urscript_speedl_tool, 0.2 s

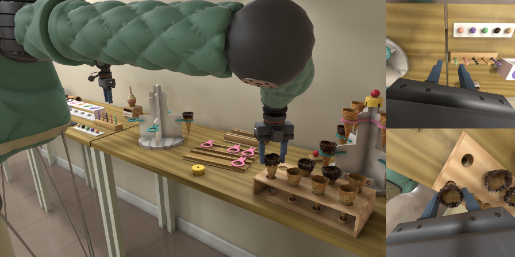R 234 420 859, -1 100 0, 100 1 4, 54. L -474 371 1561, 0 100 0, -60 0 80, 39. Base. Camera 555, -1 33 94, 100 4 0

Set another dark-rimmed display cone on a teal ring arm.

speedl(in_tool([0.034, -0.037, -0.157, 0.00, 0.00, -0.02]), a=5) # right
rq_move(137) # right
speedl(in_tool([0.001, -0.002, -0.002, 0.00, 0.00, 0.00]), a=5) # left
rq_move(165) # left
set_base([0.000, 0.000, 0.00])
